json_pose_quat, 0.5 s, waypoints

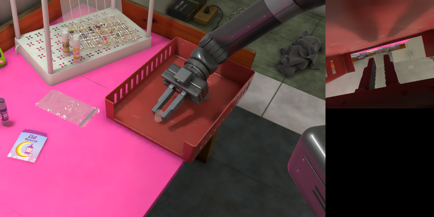R 537 254 47, -54 74 -40, -81 -58 0, 18. Camera -167 520 766, 68 -26 -68, -26 -96 11
{"arm": {"position": [0.537, 0.254, 0.047], "rotation": [0.248, -0.745, 0.383, 0.487], "gripper": 0.018}}

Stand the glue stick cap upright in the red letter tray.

{"arm": {"position": [0.536, 0.254, 0.029], "rotation": [0.247, -0.745, 0.382, 0.487], "gripper": 0.013}}
